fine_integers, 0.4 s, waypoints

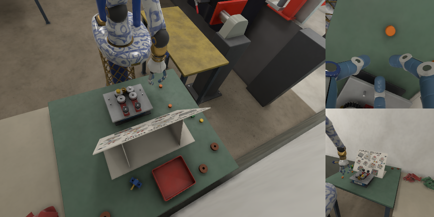R 415 80 86, 1 -1 -100, 100 4 1, 34, tips 0 -25 147, 21 12 147, -22 13 147. Base. Camera 914 -191 725, -42 31 -85, 42 90 12
41492,8032,8565,21681,22530,-76,3386,0,-2497,14683,2115,1237,14660,-2186,1278,14667,0,0,0

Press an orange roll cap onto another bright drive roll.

41208,12563,6811,21730,22628,-51,3367,0,-2448,14601,2051,1238,14611,-2179,1319,14588,1,-1,-1
